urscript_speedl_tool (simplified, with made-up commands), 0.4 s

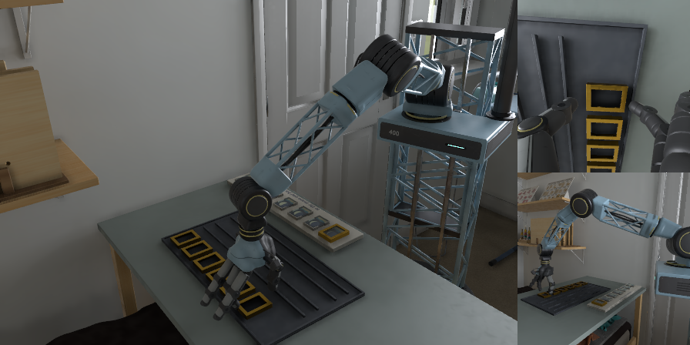R -40 830 1011, -1 100 0, -82 -1 -57, 90, tips 0 -58 176, 30 124 158, 0 56 178, -30 125 157. Base. Camera 882, -1 43 90, 100 3 0

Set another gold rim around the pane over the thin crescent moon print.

speedl(in_tool([0.002, -0.009, 0.032, 0.01, 0.00, 0.00]), a=5)
rq_move(104)
set_thumb([0.000, 0.000, 0.000])
set_index([0.000, 0.000, 0.000])
set_middle([0.000, 0.000, 0.000])
set_ring([0.000, 0.000, 0.000])
set_base([0.000, 0.000, 0.000])
